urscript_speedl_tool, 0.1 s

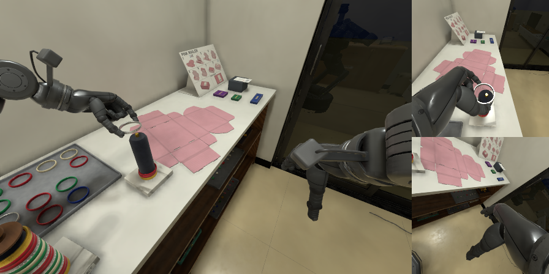R 193 290 216, 0 100 0, 0 0 100, 96, tips 15 -12 123, 21 106 124, 4 106 125, -13 107 122, -28 104 102. L -215 248 387, 60 79 -13, -21 0 -98, 37, tips 15 -11 125, 15 -80 126, 6 -44 66, -10 -41 59, -22 -41 54. Base. Camera 1267, 0 60 80, 100 0 0

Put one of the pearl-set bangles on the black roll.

speedl(in_tool([0.000, 0.000, 0.000, 0.00, 0.00, 0.00]), a=5) # right
rq_move(0) # right
set_thumb([0.000, 0.000, 0.000]) # right
set_index([0.000, 0.000, 0.000]) # right
set_middle([0.000, 0.000, 0.000]) # right
set_ring([0.000, 0.000, 0.000]) # right
set_little([0.000, 0.000, 0.000]) # right
speedl(in_tool([0.018, -0.005, 0.020, -0.06, 0.05, 0.10]), a=5) # left
rq_move(199) # left
set_thumb([0.000, 0.000, 0.000]) # left
set_index([0.000, 0.000, 0.000]) # left
set_middle([0.000, 0.000, 0.000]) # left
set_ring([0.000, 0.000, 0.000]) # left
set_little([0.000, 0.000, 0.000]) # left
set_base([0.000, 0.000, 0.00])
